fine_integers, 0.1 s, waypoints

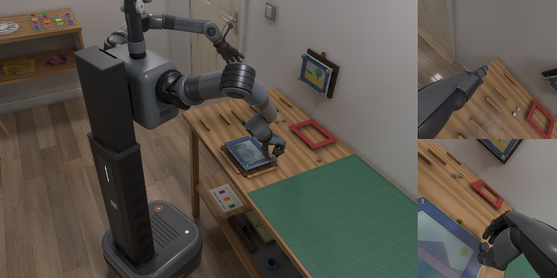R 360 -437 858, 1 0 -100, 96 -29 1, 27, tips 17 25 124, 25 68 125, 6 68 125, -13 40 67. L 626 -20 1029, -9 -86 -50, -65 -33 68, 27, tips 58 -103 74, 33 -140 101, 6 -153 101, -22 -144 97. Base. Camera -679 -1082 1867, 56 55 -61, 70 -71 0
35979,-43670,85847,25139,18701,49,2657,1662,2509,12361,2546,6831,12458,560,6803,12501,-1309,4013,6679,62645,-2026,102856,19564,-7853,3413,2665,5814,-10310,7422,3290,-13951,10064,560,-15300,10127,-2186,-14412,9705,0,0,0

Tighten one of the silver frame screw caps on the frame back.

35994,-43720,85795,25197,18632,76,2506,1655,2522,12361,2546,6731,12458,560,6603,12501,-1322,4038,6601,62575,-2013,102853,19564,-7853,3416,2555,5884,-10330,7444,3375,-14232,9693,560,-15221,10208,-2175,-14416,9701,1,-1,2
